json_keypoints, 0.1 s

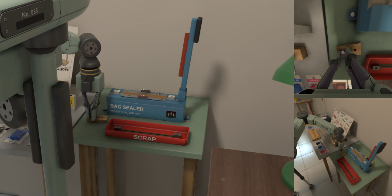R 640 45 31, 0 0 -100, 12 -99 0, 10. Base. Camera -449 -498 642, 87 27 -41, 31 -95 3
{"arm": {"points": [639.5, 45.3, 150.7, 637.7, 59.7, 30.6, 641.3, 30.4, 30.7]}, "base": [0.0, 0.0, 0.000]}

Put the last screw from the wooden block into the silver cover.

{"arm": {"points": [639.5, 45.3, 154.1, 638.3, 55.0, 34.1, 640.7, 35.1, 34.2]}}
